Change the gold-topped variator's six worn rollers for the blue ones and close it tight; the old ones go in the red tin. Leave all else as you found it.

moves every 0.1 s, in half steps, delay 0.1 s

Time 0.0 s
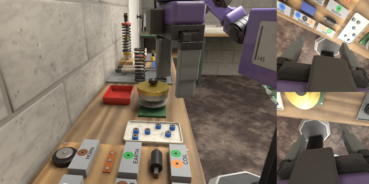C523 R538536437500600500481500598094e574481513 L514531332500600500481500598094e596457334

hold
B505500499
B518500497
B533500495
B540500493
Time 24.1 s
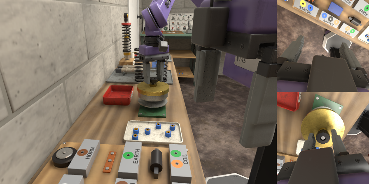C523 R514561420500600500597499523043e550466484 L525531302500600499483501598094e604485276

R500500502500468500460e491514515
R500500502500406500460
R500500500500368500500e470552547
R500500500500356500500
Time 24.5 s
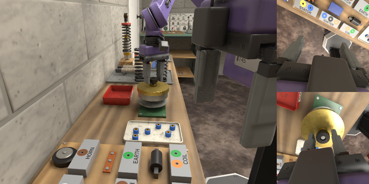C523 R513561420500600500573500569033e548470487 L525531302500600499483501598094e604485276

R500500500500352500500e469560543
R500500500500352500490
R500500500500352500490e475558534
R500498500500352500490
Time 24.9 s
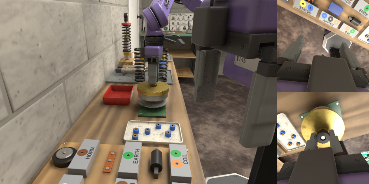C523 R514561420500600501504499600033e543480494 L525531302500600499483501598094e604485276

R498498500500352500500e480554527
R498498500500352500500
R498498500500352500500e484550519
R500498498500352500500
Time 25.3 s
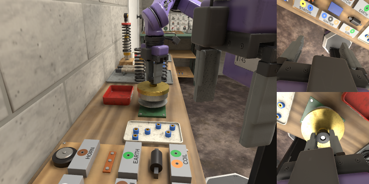C523 R513561420500600500418500557033e540489498 L525531302500600499483501598094e604485276

R500498498500350500500
R500498498500350500500e487544512
R500498498500350500500
R500498498500352500500e488544508
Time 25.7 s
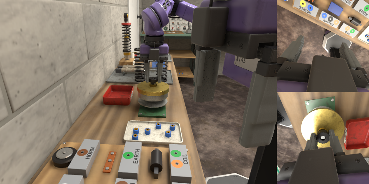C523 R513561420500600500401500483033e538496500 L525531302500600499483501598094e604485276

R500498498500352500500
R502498498500352500500e491542506
R502498498500352500500
R502498498500352500500
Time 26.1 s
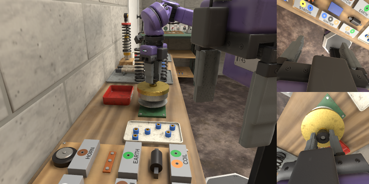C523 R513561420500600500451500413033e536503501 L525531302500600499483501598094e604485276

R502498498500350500500e492538500
R502498498500350500500
R502498500500350500500e492544498
R502498500500352500500
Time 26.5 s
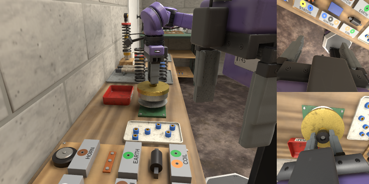C523 R513561420500600500537500407033e535510501 L525531302500600499483501598094e604485276

R502498500500352500500
R502498500500360500500e494538497
R502498500500400500500
hold
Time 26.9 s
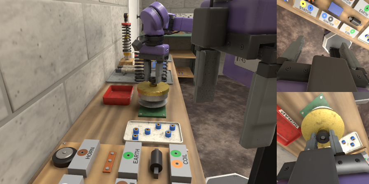C523 R513561420500600500593500463033e534516501 L525531302500600499483500598094e604485276

R502498502500482500500
hold
hold
hold
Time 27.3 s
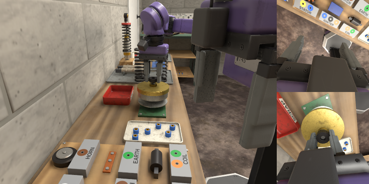C523 R513561420500600500596500470033e534517501 L525531302500600500483500598094e604485276

R502498502500546500510
R502498502500592500500
R500498500500624500500e504464501
R500500500500634500500
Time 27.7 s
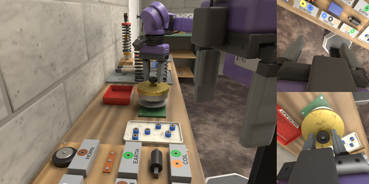C523 R513561420500600500569500427043e535513501 L525531302500600499483501598094e604485276

R500500500500634500500e504468499
R500500500500634500500
R500500500500634500500
R500500500500634500500e505468497
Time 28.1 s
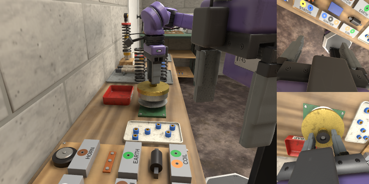C523 R513561420500600500505500400043e535507501 L525531302500600499483501598094e604485276

R500500500500636500500
R500500500500636500500
R500500500500634500500e507466495
R500500500500634500500
